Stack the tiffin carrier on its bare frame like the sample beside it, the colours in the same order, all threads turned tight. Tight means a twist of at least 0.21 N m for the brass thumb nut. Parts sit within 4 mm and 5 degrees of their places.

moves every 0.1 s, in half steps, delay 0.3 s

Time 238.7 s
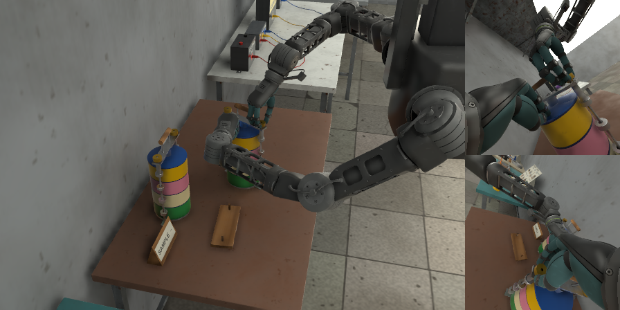C536 R525715594500600501421500438020t516529624i524564625m507565625r490542556e603657677 L503725594511574567486568428000t515454620i524451625m506449626r490459563e559702488

R502502498500422500500
R502502498500416500500t500499500
R502502498500410500500
R502500498500404500500e438512469
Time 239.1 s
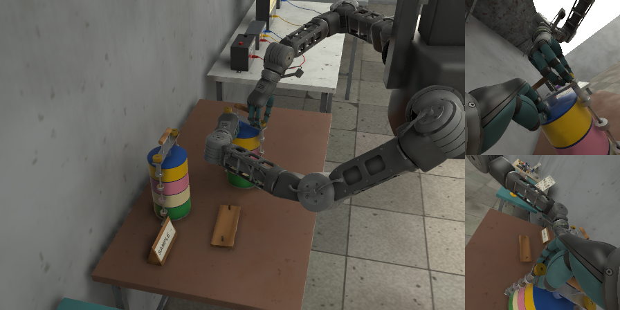C536 R525715594500600501445501416027t516526624i524567625m507568625r490542557e601657676 L503725595511574567486568428000t515454620i524451625m506449626r490459563e559702488

R503500496500406498500m500501500r500499502
R502500498498440498500t499500500i499501500r500499505
R504502499498478500500r500499505
R506502501500496500500r500499505
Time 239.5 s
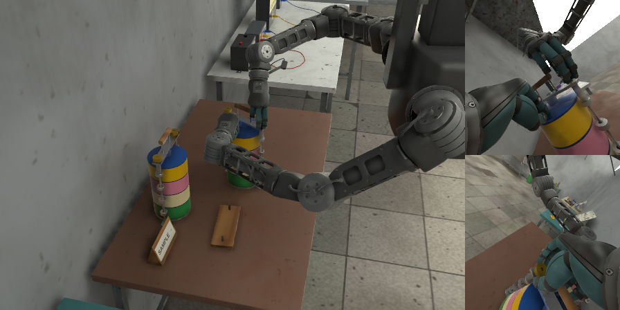C536 R525715594500600501508501400027t516526624i524567625m507568625r490542557e589660670 L503725595511574567486568428000t515454620i524451625m506449626r490459563e559702488

Rm500499500r500499504 L507530497
Rr500499503
Rr500500502
hold
